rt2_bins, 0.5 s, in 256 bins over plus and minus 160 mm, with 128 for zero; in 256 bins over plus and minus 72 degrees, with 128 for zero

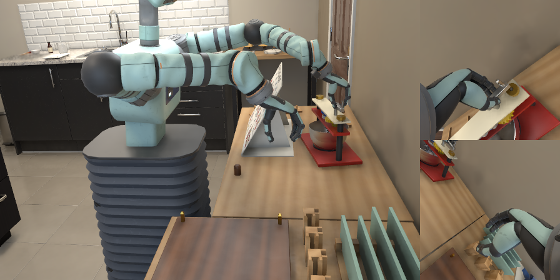R 450 -369 252, 0 0 -100, 98 20 0, 39, tips 12 13 104, 20 65 105, 5 66 105. L 641 45 201, -1 -1 -100, -99 -17 1, 9, tips 14 -28 105, 20 -50 105, 5 -49 105. Base. Camera 438 -1272 605, -17 92 -36, 99 15 -7

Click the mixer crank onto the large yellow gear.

0 128 128 128 128 128 128 130 128 128 128 128 128 128 128 128 128 128 128 119 128 128 128 255 128 128 128 128 128 128 128 128 128 128 128 128
